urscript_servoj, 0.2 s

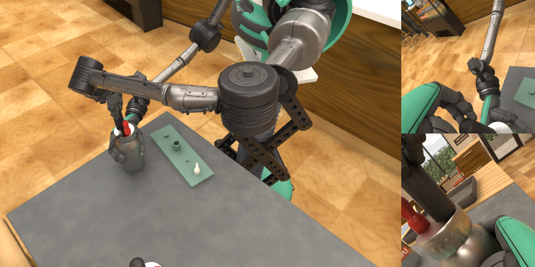R joints 26 -2 -42 57 104 -32 -15, 460 200 92, -29 92 -26, 95 30 1, 48, tips 16 14 123, 21 76 125, 5 77 125, -12 82 121, -26 87 108. L joints 91 54 -97 90 123 -64 -68, 476 170 238, 2 1 -100, 6 100 1, 17, tips 16 -32 123, 23 -65 125, 5 -64 124, -10 -43 56, -22 -42 51. Torso joints 361. Base. Camera 355 781 794, -12 -66 -74, -98 18 1
servoj([0.4607, -0.0307, -0.7343, 0.9863, 1.8113, -0.5642, -0.2653]) # right
rq_move(128) # right
set_thumb([0.016, 0.014, 0.123]) # right
set_index([0.021, 0.076, 0.125]) # right
set_middle([0.005, 0.077, 0.125]) # right
set_ring([-0.012, 0.082, 0.121]) # right
set_little([-0.026, 0.087, 0.108]) # right
servoj([1.5876, 0.9402, -1.6982, 1.5703, 2.1458, -1.1142, -1.1793]) # left
rq_move(210) # left
set_thumb([0.016, -0.032, 0.123]) # left
set_index([0.023, -0.065, 0.125]) # left
set_middle([0.005, -0.064, 0.124]) # left
set_ring([-0.010, -0.043, 0.056]) # left
set_little([-0.022, -0.042, 0.051]) # left
set_torso([0.361])
set_base([0.000, 0.000, 0.0000])

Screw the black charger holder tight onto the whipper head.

servoj([0.4612, -0.0305, -0.7383, 0.9860, 1.8069, -0.5615, -0.2588]) # right
rq_move(167) # right
set_thumb([0.017, 0.053, 0.114]) # right
set_index([0.020, 0.054, 0.120]) # right
set_middle([0.005, 0.064, 0.121]) # right
set_ring([-0.012, 0.074, 0.120]) # right
set_little([-0.026, 0.086, 0.108]) # right
servoj([1.5507, 0.8307, -1.6511, 1.4126, 2.2001, -1.3291, -1.4618]) # left
rq_move(249) # left
set_thumb([0.018, -0.068, 0.105]) # left
set_index([0.021, -0.044, 0.117]) # left
set_middle([0.005, -0.048, 0.116]) # left
set_ring([-0.010, -0.044, 0.055]) # left
set_base([0.000, 0.000, -0.0001])
